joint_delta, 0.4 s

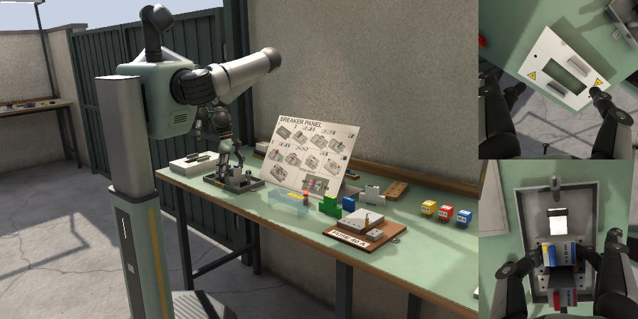R joints 104 8 -125 133 -69 -3 32, 299 -135 58, -2 -26 -96, -100 6 0, 38, tips 0 -27 143, 23 84 143, 0 29 144, -23 78 145. L joints 120 39 -122 133 -66 8 -149, 390 181 158, 1 0 -100, -86 -51 -1, 104, tips 0 61 145, 23 -99 133, 0 -60 146, -23 -102 129. Torso joints 797. Base. Camera -767 -1324 603, 65 70 -29, 72 -69 -6

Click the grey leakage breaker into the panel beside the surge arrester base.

R505502506505498507503485t500533485i500505497m500450473r500500500 L503502501504499501502501t500500500i500497497m500500500r500500500 B500500500
